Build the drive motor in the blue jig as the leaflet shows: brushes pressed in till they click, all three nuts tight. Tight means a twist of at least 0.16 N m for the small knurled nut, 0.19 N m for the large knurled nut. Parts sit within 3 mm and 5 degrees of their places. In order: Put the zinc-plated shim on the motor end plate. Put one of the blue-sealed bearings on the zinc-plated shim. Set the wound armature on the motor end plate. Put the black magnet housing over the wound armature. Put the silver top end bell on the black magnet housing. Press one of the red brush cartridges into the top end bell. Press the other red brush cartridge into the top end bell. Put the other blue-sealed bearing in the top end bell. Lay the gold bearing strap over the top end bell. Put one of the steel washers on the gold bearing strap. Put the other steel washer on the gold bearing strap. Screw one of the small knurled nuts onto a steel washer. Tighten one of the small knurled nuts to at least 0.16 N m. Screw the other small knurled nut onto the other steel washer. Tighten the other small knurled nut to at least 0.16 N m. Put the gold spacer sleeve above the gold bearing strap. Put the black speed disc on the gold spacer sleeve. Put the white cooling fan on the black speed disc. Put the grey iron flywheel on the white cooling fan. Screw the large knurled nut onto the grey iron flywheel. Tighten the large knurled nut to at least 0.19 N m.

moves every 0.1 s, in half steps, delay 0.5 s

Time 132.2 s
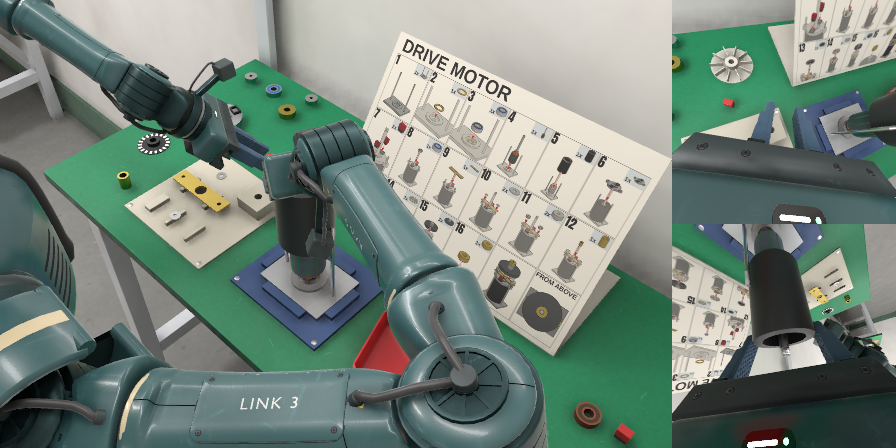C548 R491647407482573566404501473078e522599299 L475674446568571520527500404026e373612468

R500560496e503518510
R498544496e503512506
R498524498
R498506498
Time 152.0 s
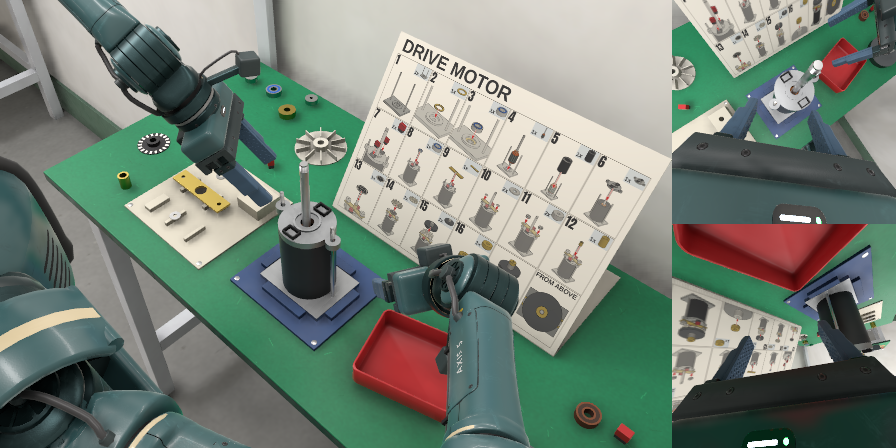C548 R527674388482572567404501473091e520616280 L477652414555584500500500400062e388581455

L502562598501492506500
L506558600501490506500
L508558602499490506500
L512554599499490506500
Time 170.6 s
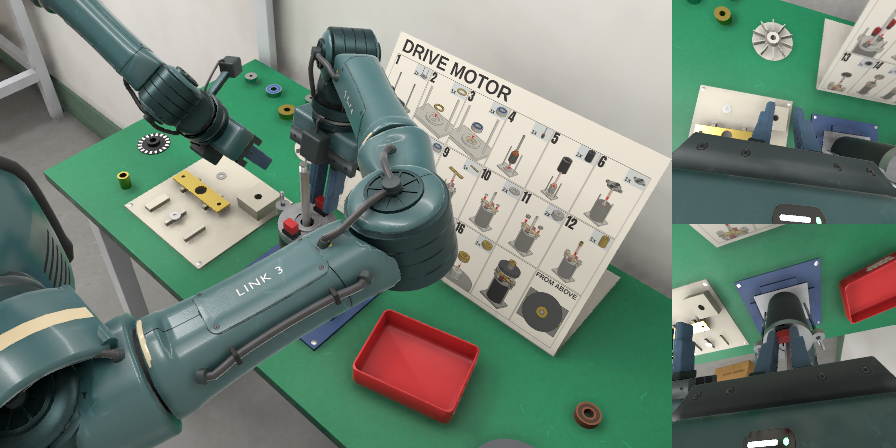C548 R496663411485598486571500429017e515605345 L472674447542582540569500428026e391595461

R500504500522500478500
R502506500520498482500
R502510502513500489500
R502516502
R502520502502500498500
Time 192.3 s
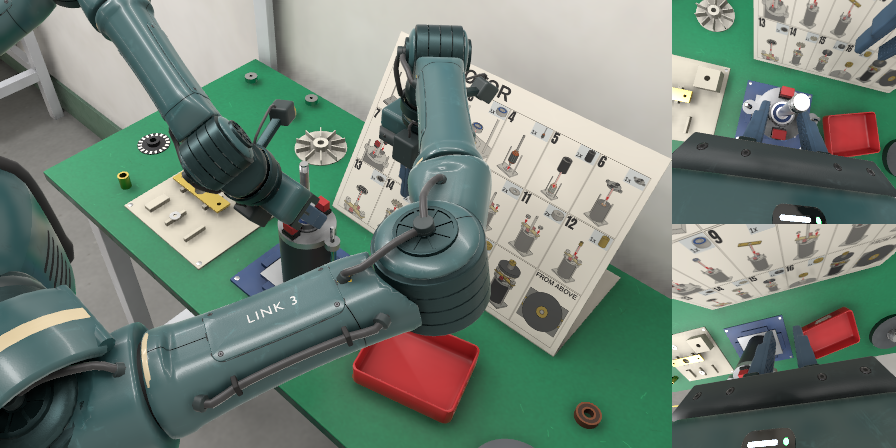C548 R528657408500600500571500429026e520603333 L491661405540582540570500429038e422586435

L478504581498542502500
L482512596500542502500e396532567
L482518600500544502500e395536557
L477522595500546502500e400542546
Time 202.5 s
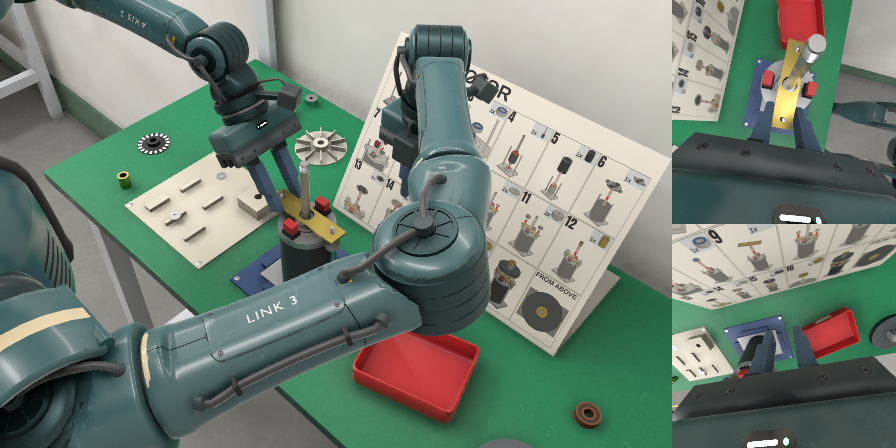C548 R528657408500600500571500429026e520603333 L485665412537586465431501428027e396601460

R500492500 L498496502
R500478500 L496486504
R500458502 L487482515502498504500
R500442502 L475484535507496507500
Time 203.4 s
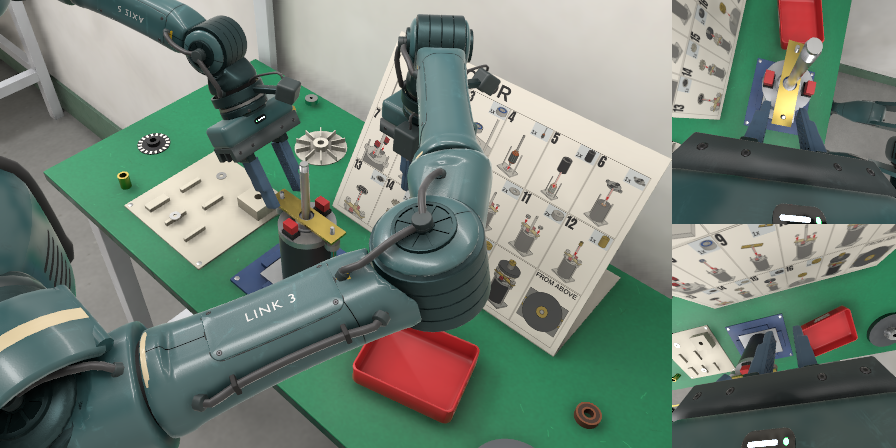C548 R528651408500600500571500429026e519600334 L483662415536587466431500427036e394599461

L445554592518488522500e481504506
R500500500 L447560588516488522500e486508505
L450566585514488523500
L452570579514488521500
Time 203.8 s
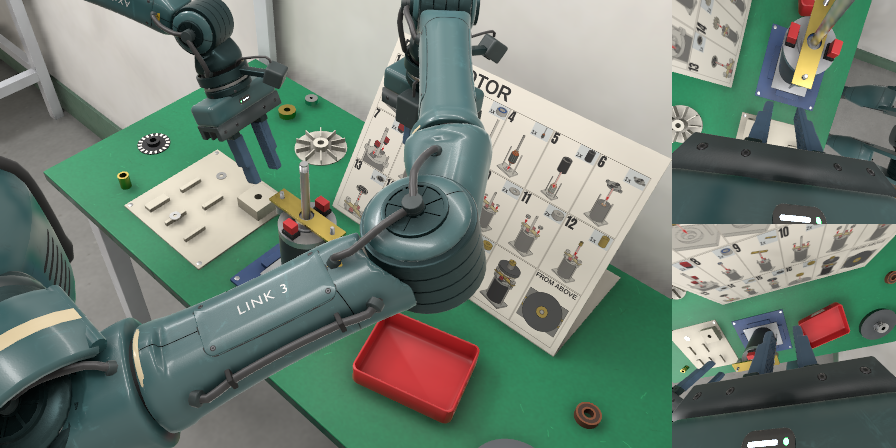C548 R529642408500600500571500429026e518597334 L473665430527593477437500423030e386597463

L453572575514490519500
L464562558512492515500
L483542530
L495524509502498502500
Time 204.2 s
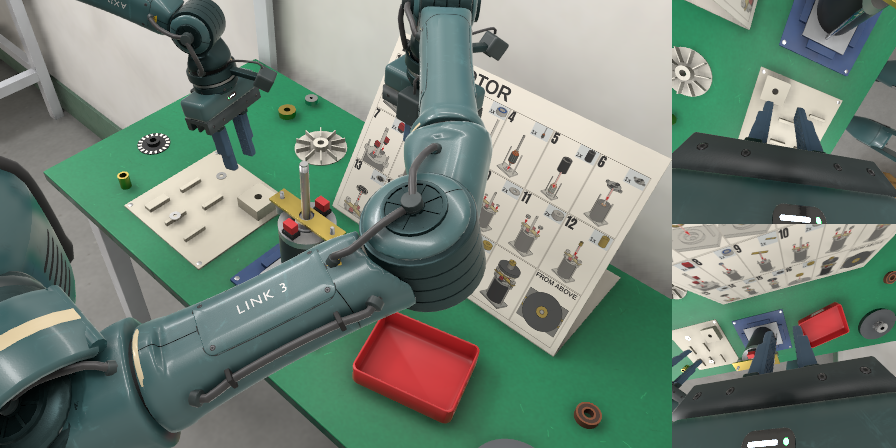C548 R528642408500600500571500429026e518597334 L462677449513599491444500417030e383599464

hold
L500502500
hold
hold
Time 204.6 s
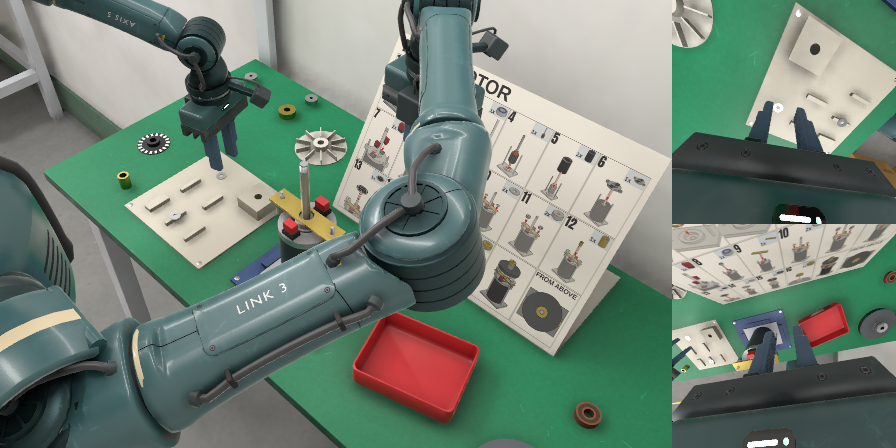C548 R528642408500600500571500429026e518597334 L453691463501600499450500414030e384604465

hold
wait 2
L496506504
L491514507
L491522507
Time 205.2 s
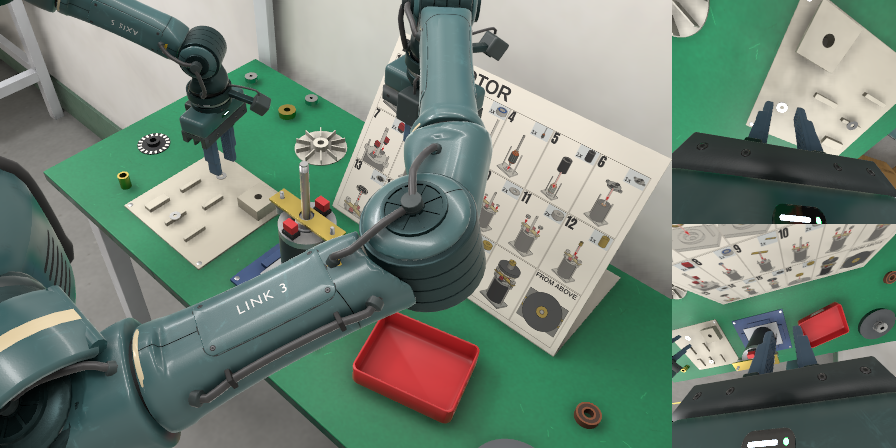C548 R529642408500600500571500429026e518597334 L453693463501600500450500413030e384604465

L492522505
L496520502e498522504
L498516502e496522504
L500510500e500514502
Le500502500
R500500500
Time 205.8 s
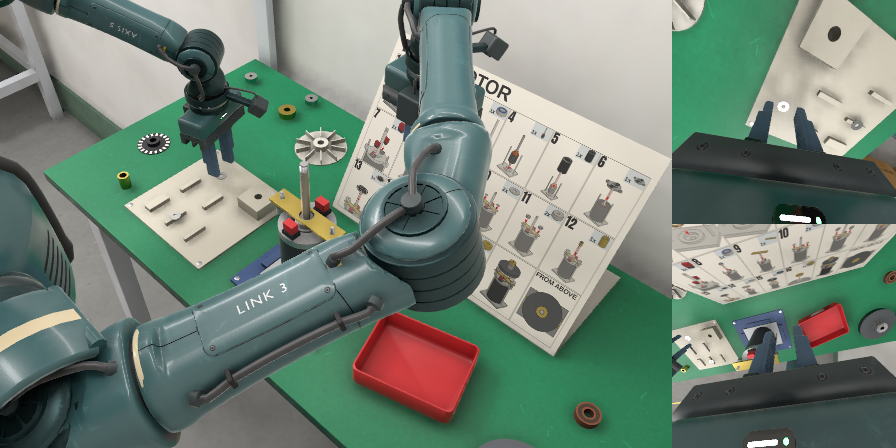C548 R528642408500600500571500429026e518597334 L451696465501600500450500413030e383606466

hold
hold
L500502500
L500506500
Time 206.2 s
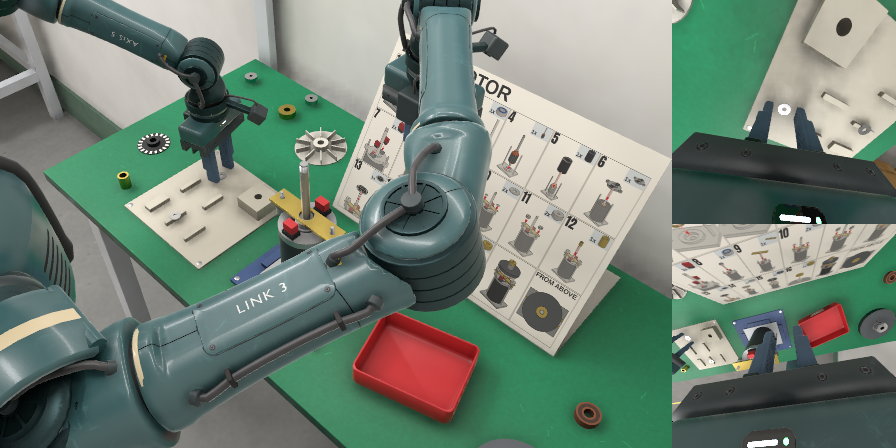C548 R528642408500600500571500429026e518597334 L451699465501600500450500413030e383609466

L500508500
L500508500
L500506500
L500506500
L500500500
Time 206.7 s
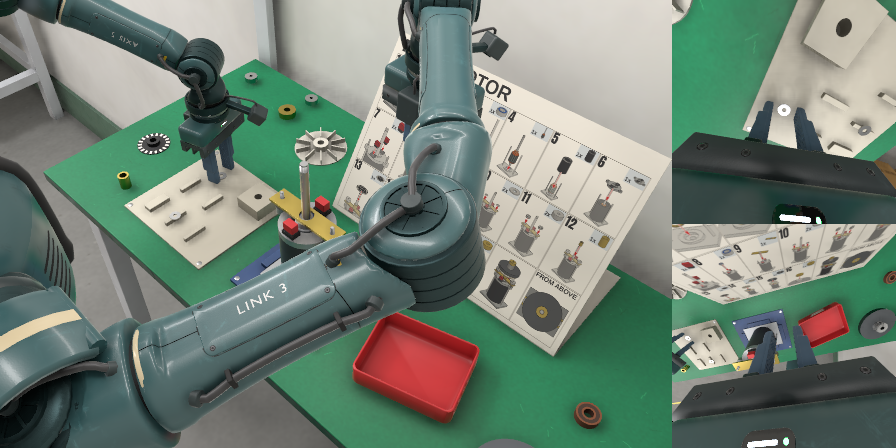C548 R528642408500600500571500429026e517597334 L451699465501600500450500413030e383609466

hold
hold
hold
hold
hold
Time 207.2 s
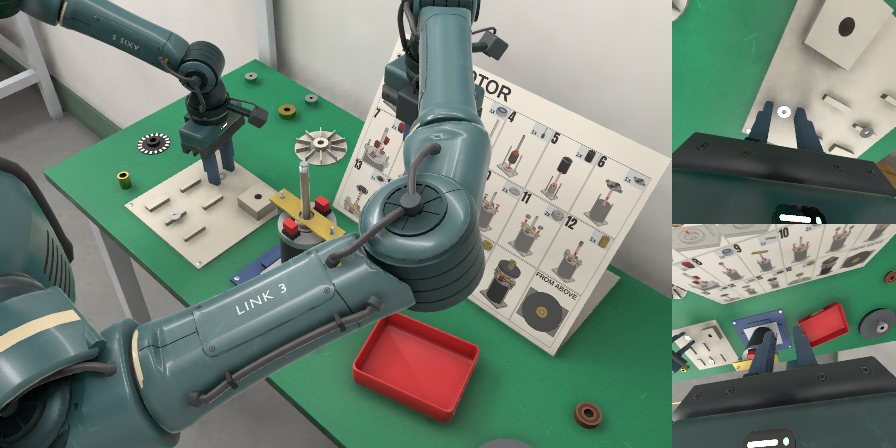C548 R528642408500600500571500429026e517597334 L451700465501600500450500413030e383610466

L500500500500500500496
hold
L500500502500500500496
hold
L500500500500500500496
hold
L500500500500500500496
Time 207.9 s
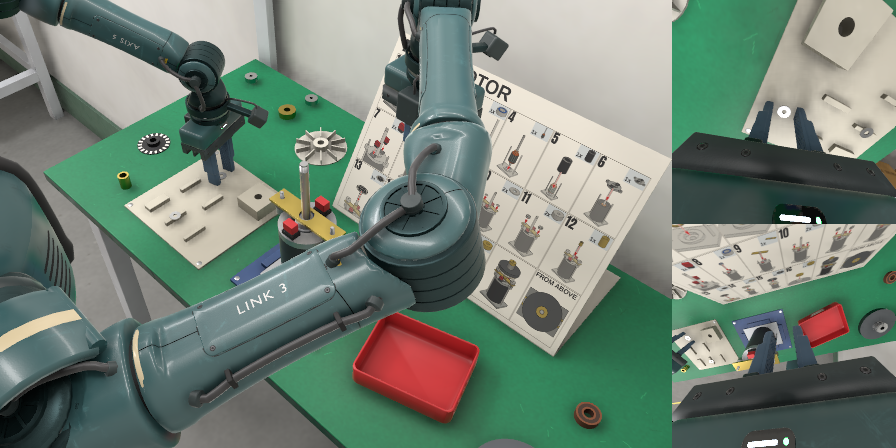C548 R528642408500600500571500429026e517597334 L451700465501600500450500413026e383610466

hold
L500500500500500500496
hold
hold
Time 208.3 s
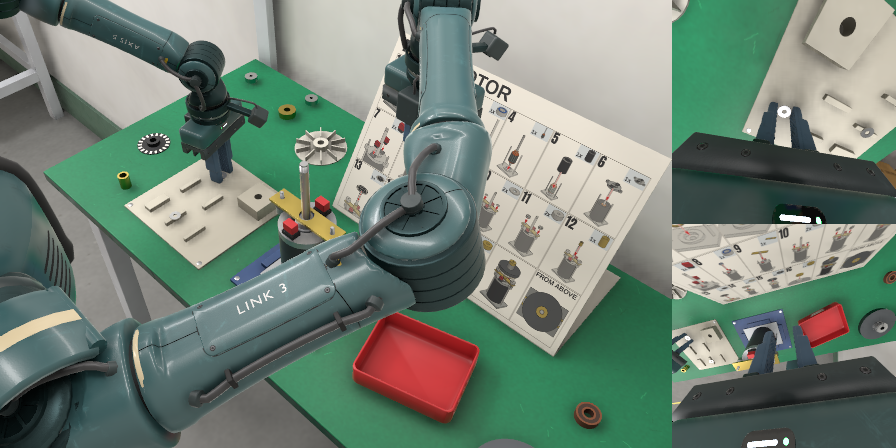C548 R528642408500600500571500429026e517597334 L451700465501600500450500413019e383610466

hold
L500490500
L502476496
L514458476500504500500
L527444453500508500500
L538436436500510500500
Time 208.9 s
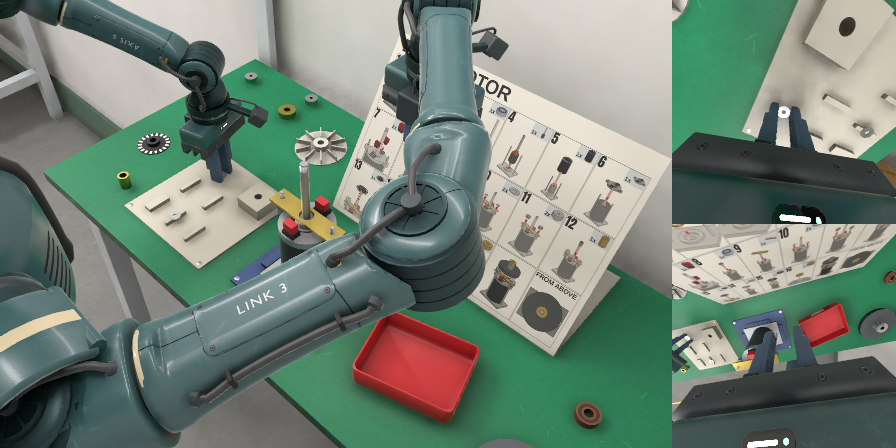C548 R528642408500600500571500429026e517597334 L451700465501600500450500413016e383610466

L543436425500510500500
L548436421500512500500
L550436419500514500500e552462473
L550434417498512500500e553460468
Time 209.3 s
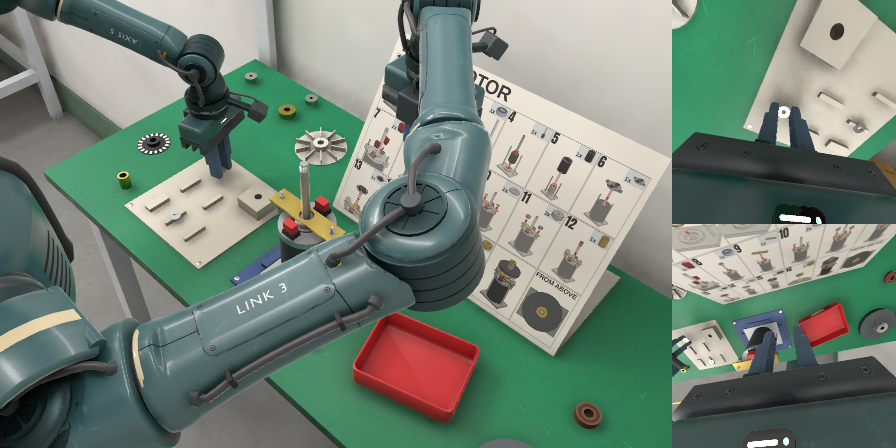C548 R528642408500600500571500429026e517597334 L453694462501600500449500414016e384606465

L550434417498512500500
L550434419500512500500
L550436419500512500500
L548442421500512498500
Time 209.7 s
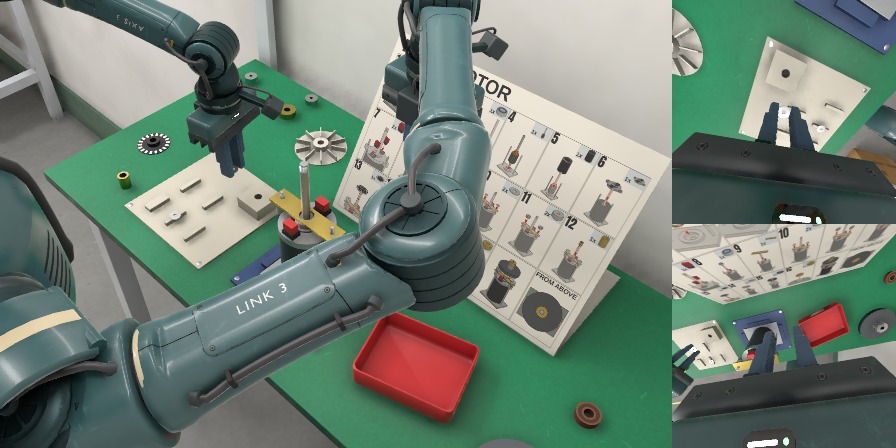C548 R528642408500600500571500429026e517597334 L462680446501600500442501419016e393599461

L543452427500512498500
L531474451
L520498476
L509508491498500500500
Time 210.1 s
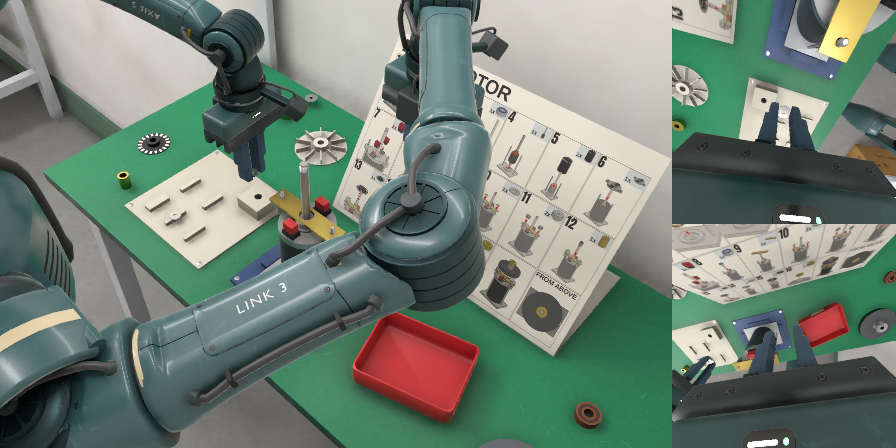C548 R528642408500600500571500429026e518597334 L473666429501600500435501424016e405592453

hold
L500500500
hold
hold
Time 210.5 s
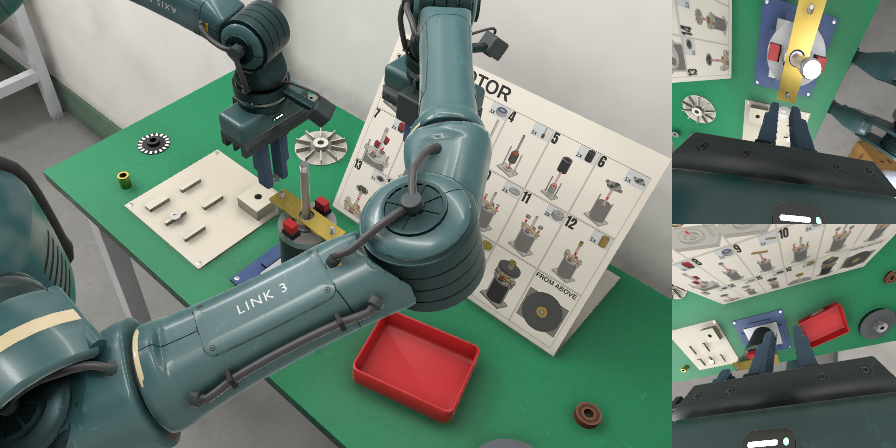C548 R529642408500600500571500429026e518597334 L481658416502600499430501428016e412590447

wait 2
L502500500
L504502496
L505504493
L505506493
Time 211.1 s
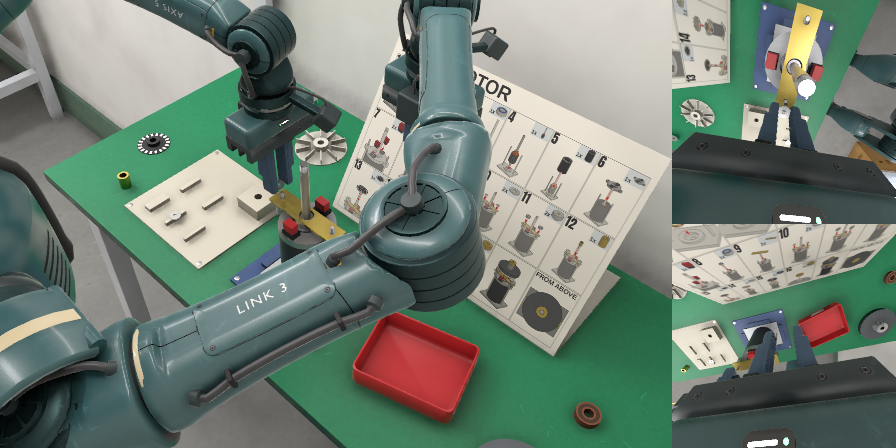C548 R528642408500600500571500429026e518597334 L482659415502600499430500428016e413590447

L506508495
L504508498
L502510498
L500510500
L500510500
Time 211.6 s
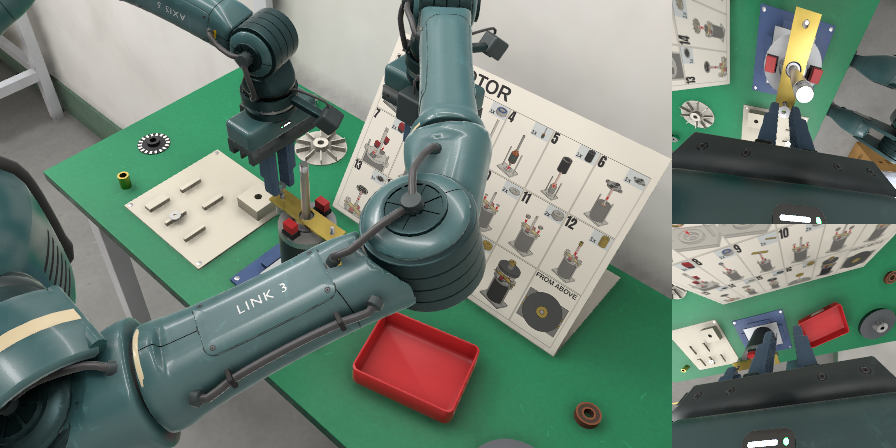C548 R528642408500600500571500429026e518597334 L483660414502600499430500428016e414591446

L500510500
L500510500500500500497
hold
L500500500500500500497
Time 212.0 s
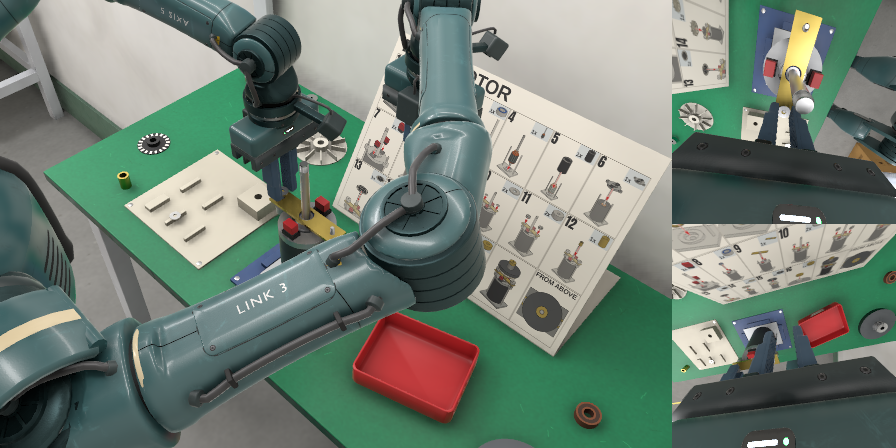C548 R528642408500600500571500429026e518597334 L483662414502600499430500429016e415592446

L500500500
L500500500500500500520
hold
hold
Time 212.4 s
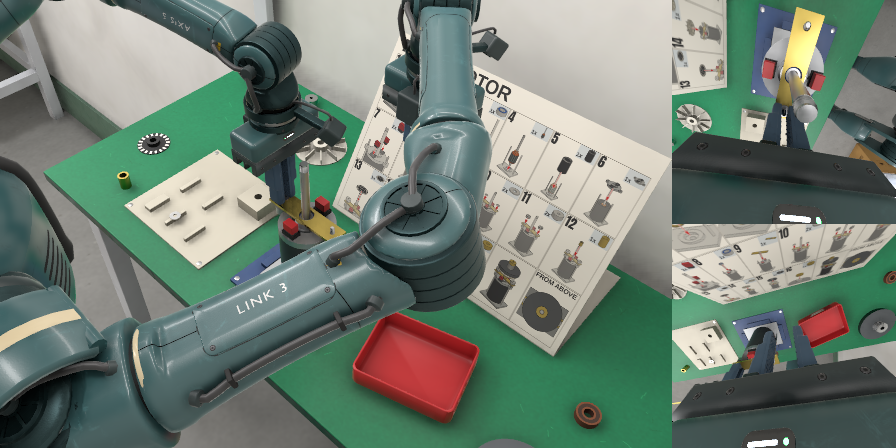C548 R528642408500600500571500429026e518597334 L483663414502600499430500429009e415592446

hold
hold
R507500493 L500494500
R518498482 L500482500
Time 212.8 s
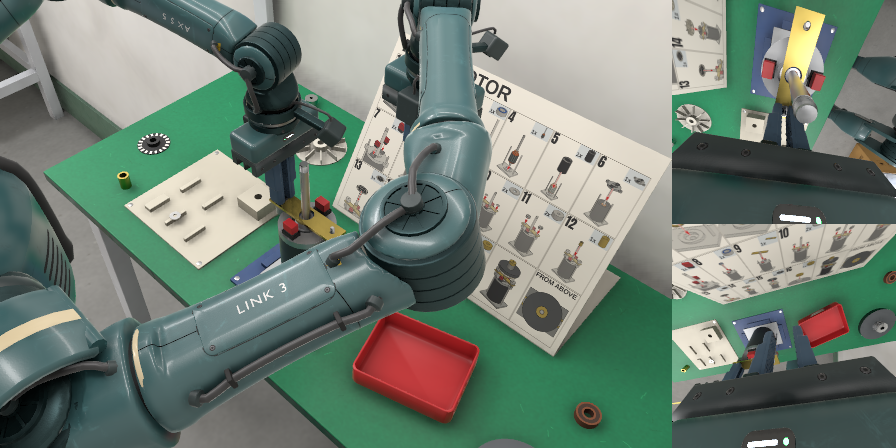C548 R528642408500600500571500429026e518597334 L483663414502600498430500429017e415592446

R535496464 L492478505500492500500
R549494451 L477482512500478500505
R551494451 L460492522500462500500
R540496460 L449502529500450500500
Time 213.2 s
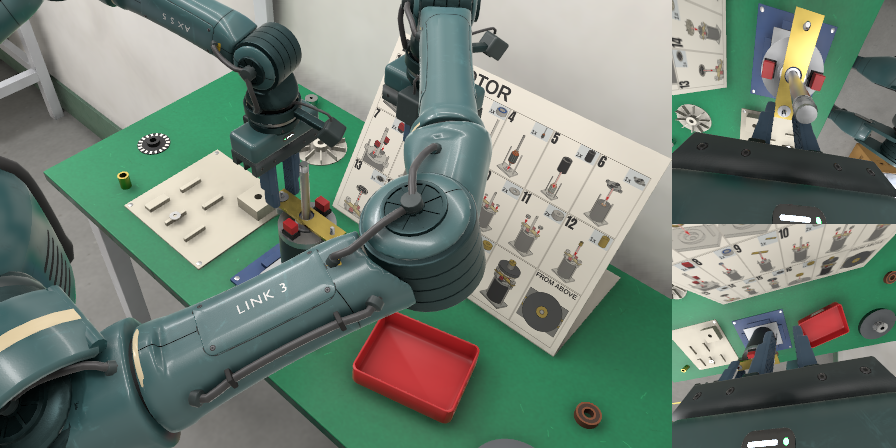C548 R529642408500600500571500429026e518597334 L483663414502600498430500429025e415592446

R522498478 L439514534500440502500
R509500491 L435522537500434502500
L433530537498432502500
L432536539498432502500e442492524
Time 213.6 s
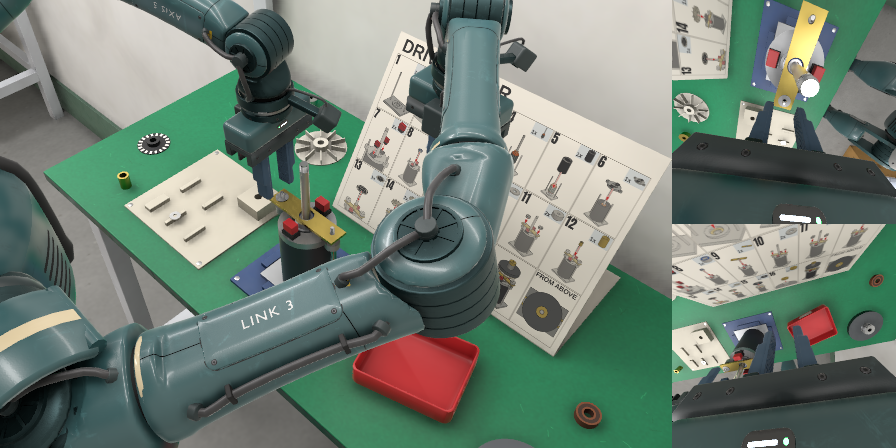C548 R538641399500600500571500429026e520598327 L479659416502600499441501419030e410589448

L430544539500432502500
L431552537500432502500
R500500500 L431558537500432502500
L434564539498432502500
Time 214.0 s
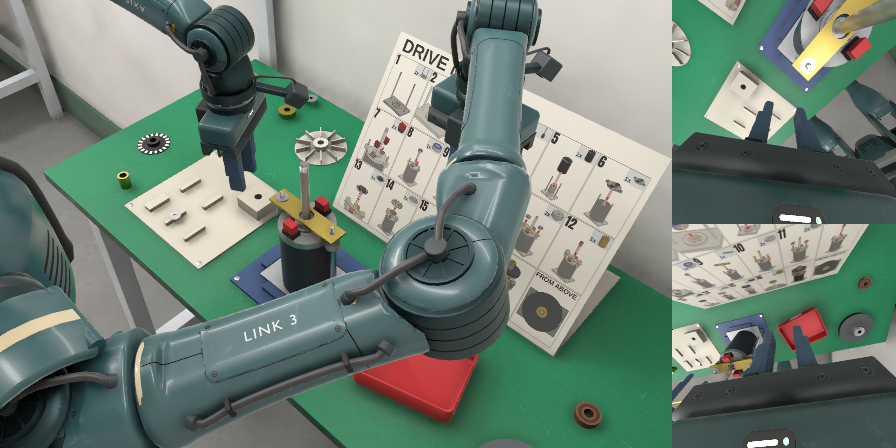C548 R541641396500600500571500429026e521598324 L466664424502600500483500401030e399587454

L435566537498434502500e445546532
L437566535500436500500e437568537
L454554525500454500500e450560527
L475540515500476500500e475542515
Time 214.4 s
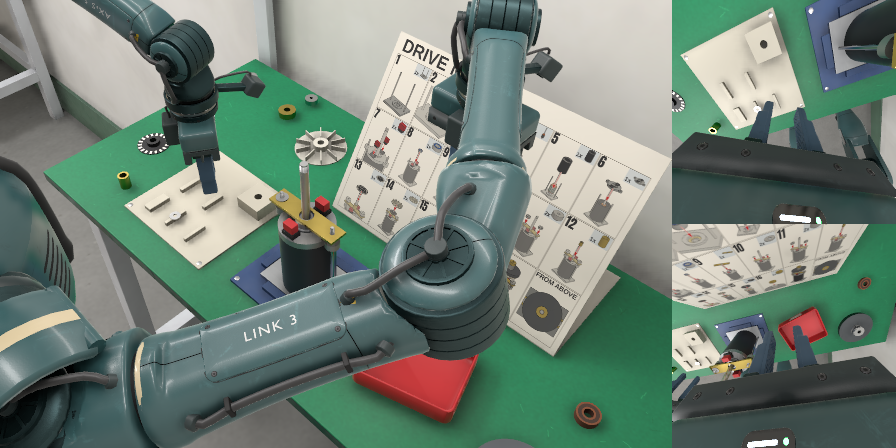C548 R541641396500600500571500429026e521598324 L451674432501600500532500405030e387588459

L492522505500492502500
L498510500
L500502500
hold
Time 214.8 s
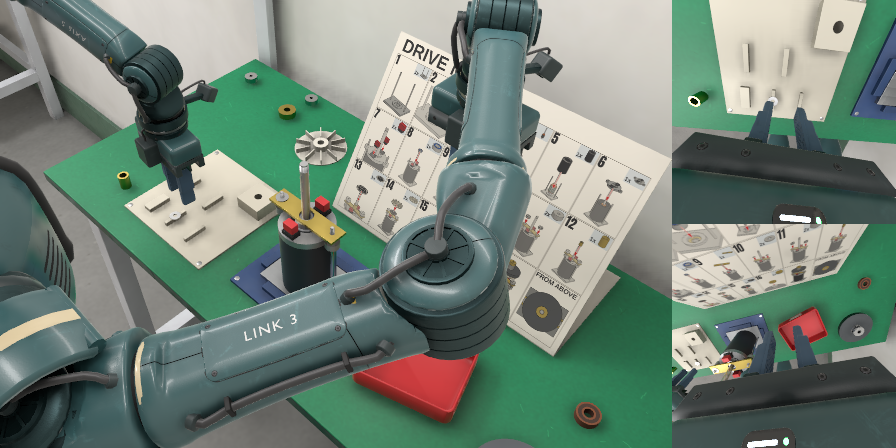C548 R541640396500600500571500429026e521598324 L439687439501600500568500427030e376599465

hold
hold
hold
L496510498
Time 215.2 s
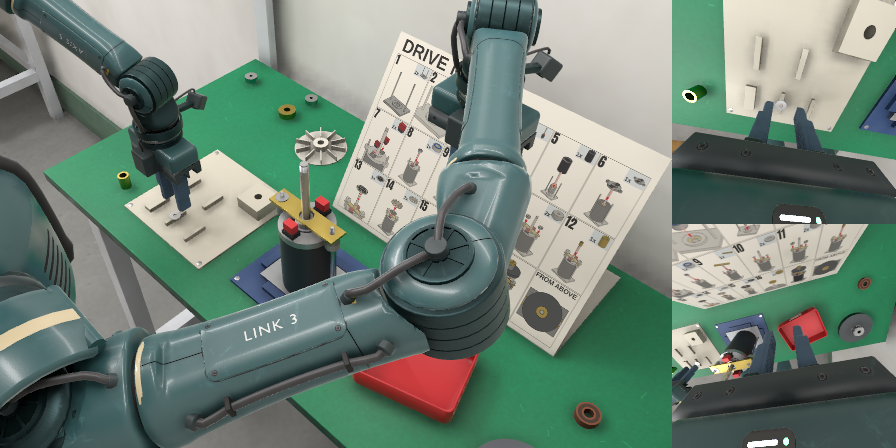C548 R541641396500600500571500429026e521598324 L438690439500600500571500430030e375601466

L490520497
L489530495e495526507
L494534497e493536509
L498528500e497530506
L500516500
L500506500
hold
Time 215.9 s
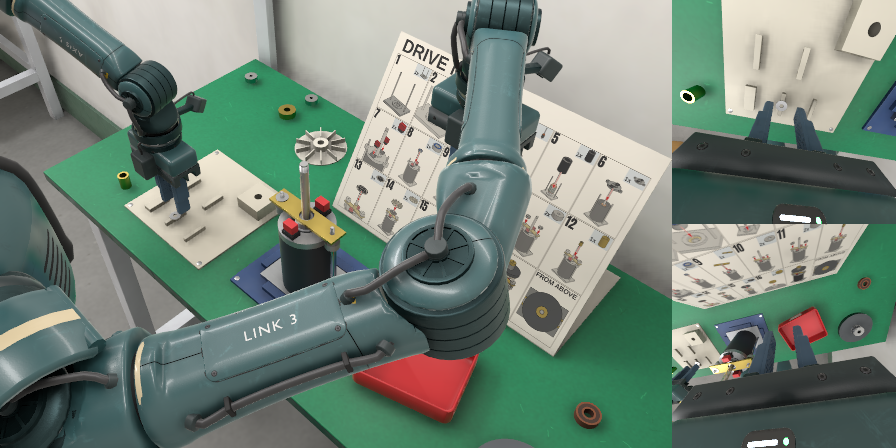C548 R541641396500600500571500429026e521598324 L436693439500600500571500430030e375604467

hold
L500500500500500500496
hold
L500500500500500500496
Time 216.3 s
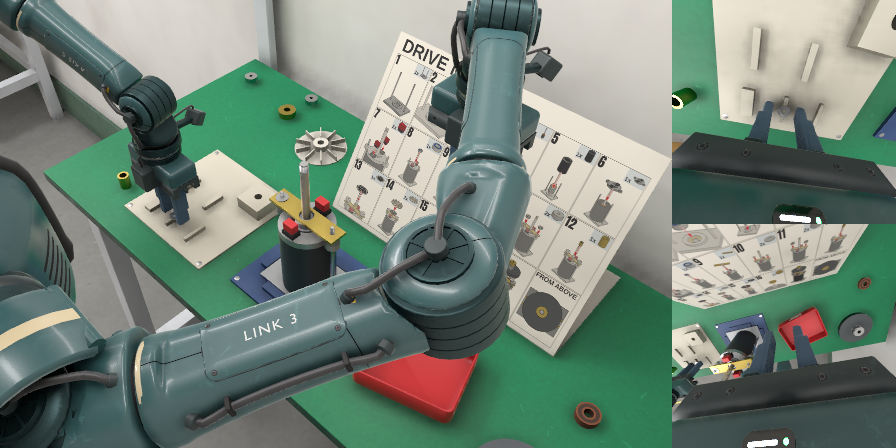C548 R541640396500600500571500429026e521598324 L436698439500600500571500430030e375608467

hold
L500500500500500500496
hold
L500500500500500500496
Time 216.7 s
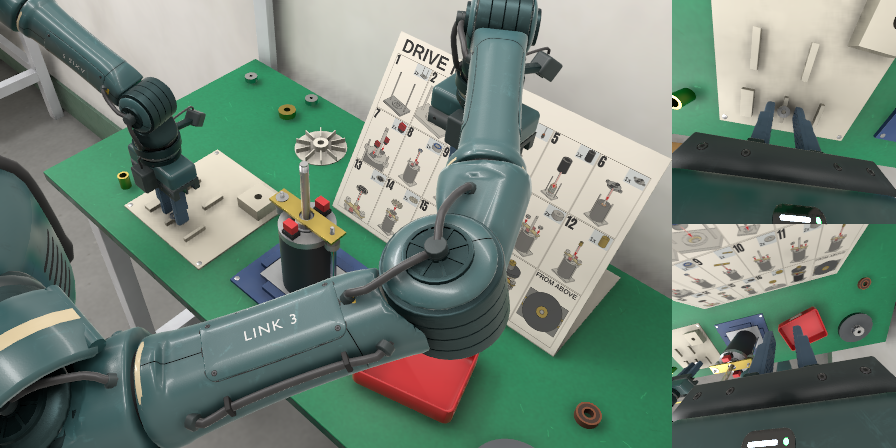C548 R541641396500600500571500429026e521598324 L436698439500600500571500430026e375608467

hold
L500500500500500500496
hold
hold
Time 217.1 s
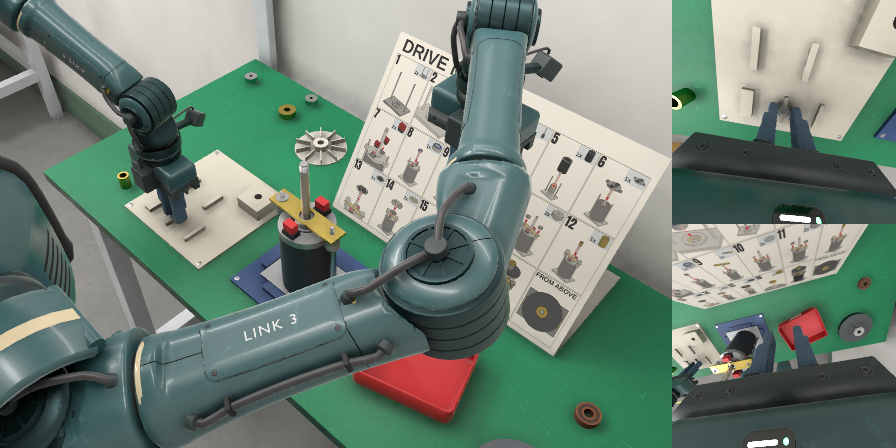C548 R541641396500600500571500429026e521598324 L436698439500600500571500430018e375608467

hold
L500490500
L502476496500498500500
L512454483500494500500
L525436467500488500500
L535426452500484500500
L543422445500482500500e548454481
L546418441500480502500e558448474
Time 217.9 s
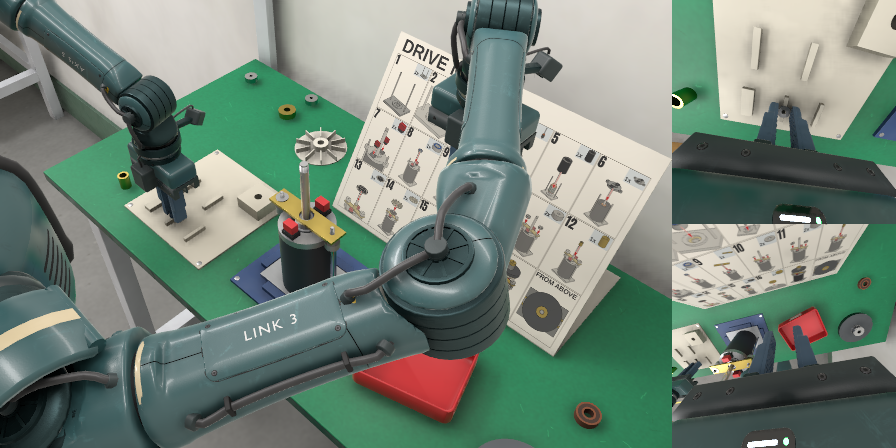C548 R541641396500600500571500429026e521598324 L436696439500600500571500430017e374607467

L548418439500478502500
L548418437500478500500
L548422437500478500500
L554430440500476500500
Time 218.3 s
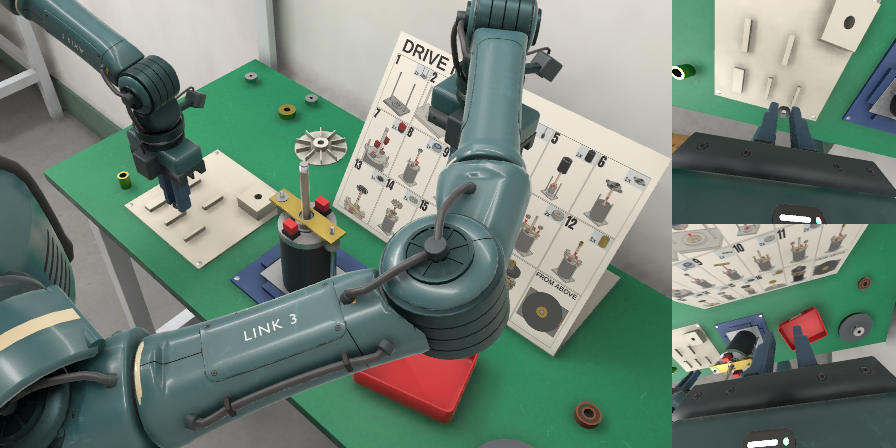C548 R541641396500600500571500429026e521598324 L443681430500600500578500438017e381600465

L561440446500476500500
L571454449500476500500
L580468452500474500500
L588484457500472500500
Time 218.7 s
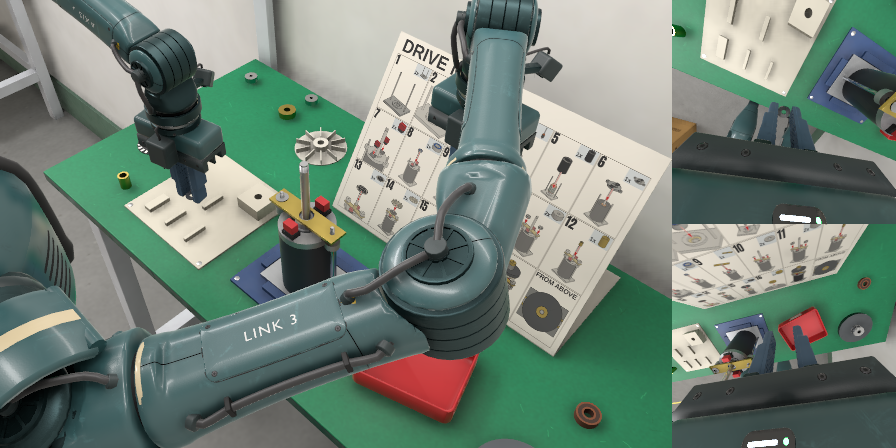C548 R541640396500600500571500429026e521598325 L453664417500600500587500451017e393590458

L597496462500470498500
L603510465500470498500
L605518469500470498500
L602522474500472498500
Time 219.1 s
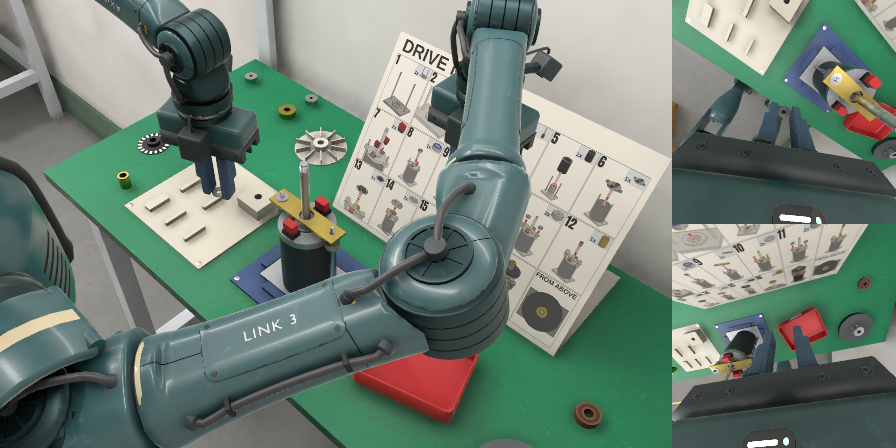C548 R541640396500600500571500429026e521598324 L468654405499600500595501468017e407584448

L590522479500474498500
L556520494500484498500
L523516508
L505510512
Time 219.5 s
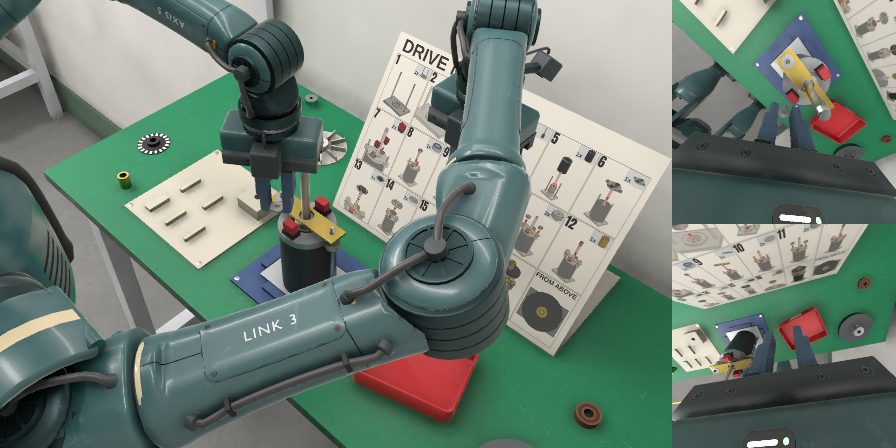C548 R541641396500600500571500429026e521598324 L488654398499600500599501489017e424588434

hold
L500502502502500500500
hold
hold
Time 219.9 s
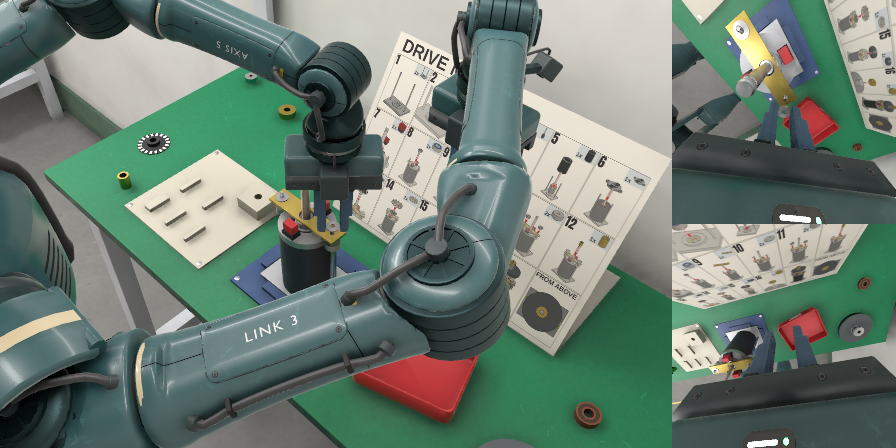C548 R541641396500600500571500429026e521598324 L501658395499600499600501501017e432593425

hold
hold
hold
L498502504
